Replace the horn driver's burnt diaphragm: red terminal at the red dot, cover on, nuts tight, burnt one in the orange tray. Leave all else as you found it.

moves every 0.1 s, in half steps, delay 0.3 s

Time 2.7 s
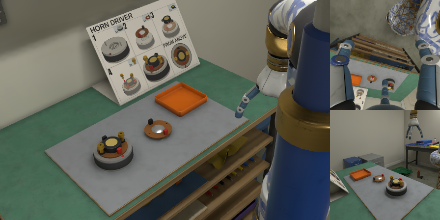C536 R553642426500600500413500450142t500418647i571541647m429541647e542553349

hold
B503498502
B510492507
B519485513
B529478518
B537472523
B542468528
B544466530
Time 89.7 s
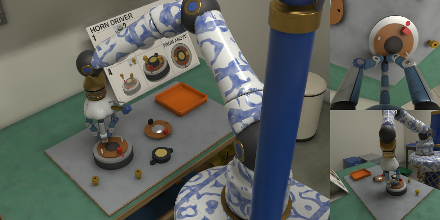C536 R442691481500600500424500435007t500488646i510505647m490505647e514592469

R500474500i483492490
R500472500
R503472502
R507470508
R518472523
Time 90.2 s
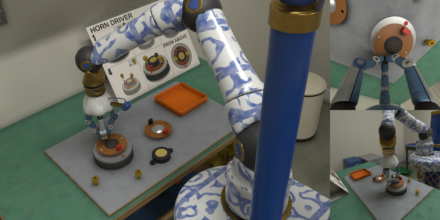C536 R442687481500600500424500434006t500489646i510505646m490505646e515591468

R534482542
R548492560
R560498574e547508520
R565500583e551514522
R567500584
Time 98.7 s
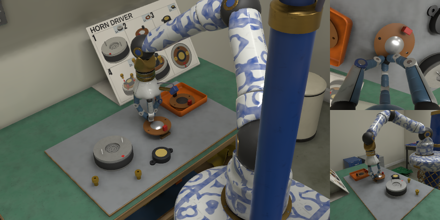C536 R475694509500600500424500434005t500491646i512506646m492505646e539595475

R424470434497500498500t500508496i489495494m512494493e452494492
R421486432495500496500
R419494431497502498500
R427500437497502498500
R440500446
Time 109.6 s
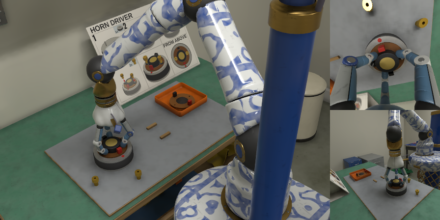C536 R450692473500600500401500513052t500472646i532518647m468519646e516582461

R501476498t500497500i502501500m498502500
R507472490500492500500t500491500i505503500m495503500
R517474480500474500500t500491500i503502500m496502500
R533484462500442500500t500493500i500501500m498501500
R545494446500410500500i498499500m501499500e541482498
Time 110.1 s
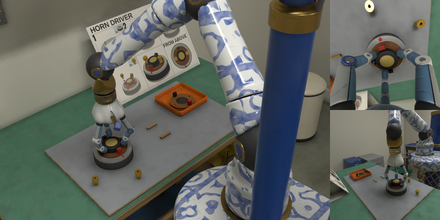C536 R450688472500600500401500511058t500468646i534519647m465520646e516581460

R554500438500390500500m503499500e548488503
R555506436498384499500e545494506
R548518441500390497500e533504512
R539528454500406497500e520514520
R524532471498436499500
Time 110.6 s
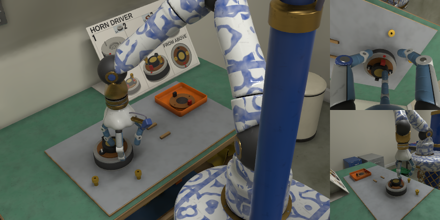C536 R461686460499600500418500442065t500460646i535520647m464521646e526575458

R512528487498464499500
R504520495498486499500
R501512498500496500500
hold
hold
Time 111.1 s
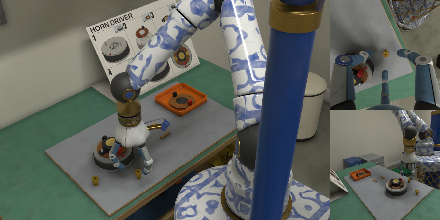C536 R468693451500600500468500405065t500460646i535520647m465521646e530578462

R500500500
hold
Rt500502500i497498500m502498500
R502502501t500508500i492496500m507495500
R503506500t500512500i489494500m510494500
R501510498t500512500i489494500m510494500
R501514498t500511500i490494500m510494500
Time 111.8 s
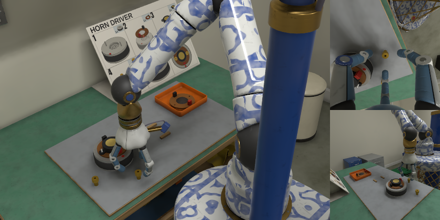C536 R468694451500600500468500405064t500460646i534520647m465520646e529579462

R500516500t500502499i496497498m504498499
R500516500t500506498i492495496m508495497
R500514500t500503500i498499500m503498500
R500512500t500502500i498499500m502499500
R500510500t500503499i495497499m505498499
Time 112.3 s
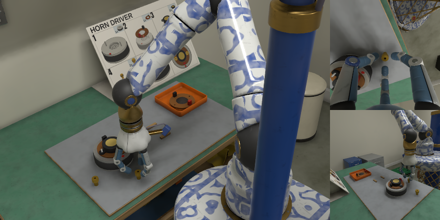C536 R469697451500600500468500405033t500476646i520512647m478512646e528580463

R500508500t500499500i501501500m500501500
Rt500502500i498499499m503498499
Rt500499502i503502502m498501502
Rt500499500i499500500m500499500
Rt500503498i495497498m505497498
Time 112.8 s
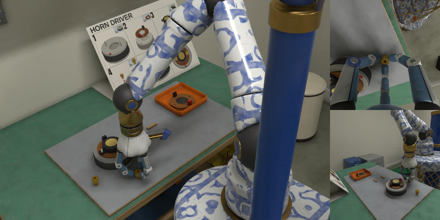C536 R468700451500600500468500405022t500480645i515509645m484510645e526582464

Rt500502501i499500501m501499501
Rt500502501i499499501m502499501
R500500500500498500500t500502502i499499502m501499502
R500500500500496500500t500505500i497498500m504498500
R500500500500496500500t500505500i496498500m504498500
Rt500506500i499500500m501500500
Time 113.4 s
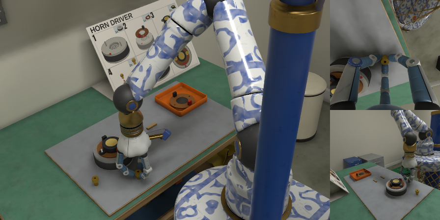C536 R468700451500600500468500405020t500481646i515509646m485509646e526582464

R500496500500498500500t500503499i496498498m504498498
R500486500t500506496i491494495m510494494
R499470502500496500500t500509494i486491491m515491491
R496450509500476500500t500510495
R492436521498450499500m513493493e542498506
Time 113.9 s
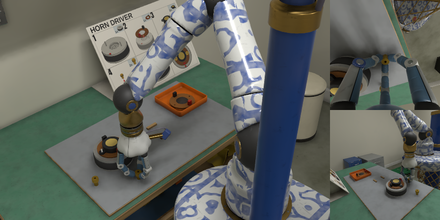C536 R468700451500600500471500404015t500485648i514509647m486508647e526582464

R482434541498430499500m513494493e543516522
R471440563498418499500t500510495i487493493
R463456580500412500500
R460472588500414500500
R462488582500424500500
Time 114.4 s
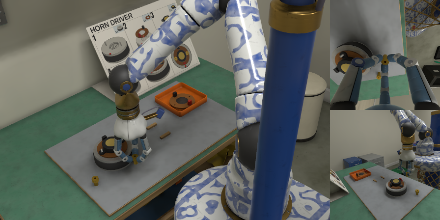C536 R466687455500600500503500400013t500486646i513507646m488506646e534581465

R469498566500440500500
R480508545502464501500
R488514526502484501500
R496514512e496516509
R498508503m514495493
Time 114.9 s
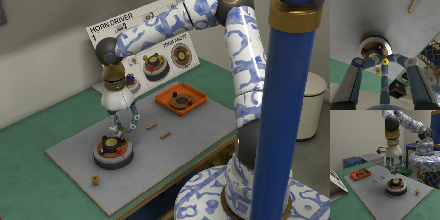C536 R457680476500600499567499426013t500486646i513507646m488506646e534593474

R500504500
hold
hold
hold
R500504500
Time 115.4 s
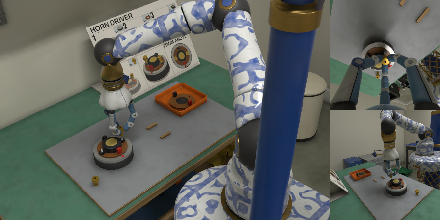C536 R455683479500600500572500431013t500486646i513507646m488507646e533596476

R497508500
R497512500
R500514500
R502514501
R500512500
hold
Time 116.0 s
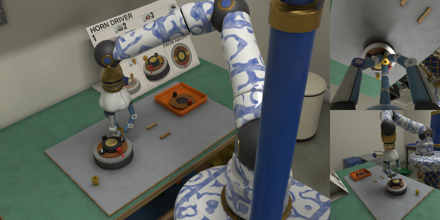C536 R455685479500600500572500431013t500486646i513507646m488507646e533597476

R500502500
hold
hold
R500498500500548500500
R500500500500598500500e489476484
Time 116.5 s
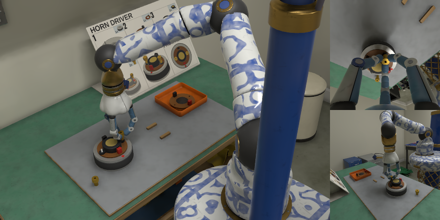C536 R455687479500600500572500431013t500486646i513508646m488507646e532598477

R500500500500620500500
R500498500500620500500
R501498498501620498500t500509496i485493492e484470478
R501498498500620500500
R501500498500620500500
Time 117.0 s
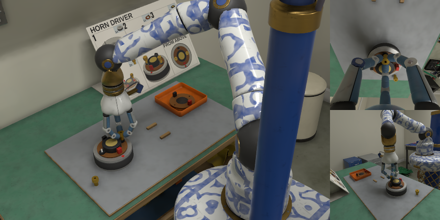C536 R455687479500600500512500401013t500486646i514507646m489508646e531594474

R500498497500622500500
R500498497500622500500e479472472
R500498497500620500500
R500500497500620500500
R498500499500620500500
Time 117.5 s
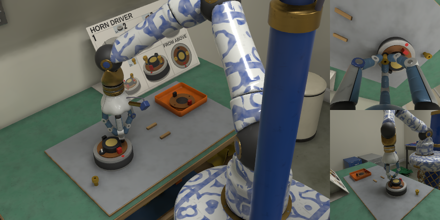C536 R455687480500600500416500445013t500485646i513507646m488507646e526585467

R497498498500620500500e477480473
R497498498500620500500
R497498498500620500500t501510495i485494492m513495493
R497500498500620500500
R497500498502620501500e479486472
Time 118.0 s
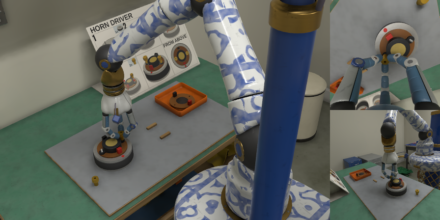C536 R456687480500600500414500550013t500485646i513507646m488507646e520579459

R497498498502620501500
R497498500500622500500
R497500500500620500500
R497498500500620500500
R498498499500620500500e479494477
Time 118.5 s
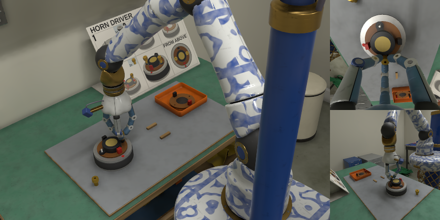C536 R456687479500600500507500600013t500486646i512508646m487507646e514574451

R498500499501620498500
R498498499501622498500
R498498499500622500500
R498498499500612500500
R498498499500570500500
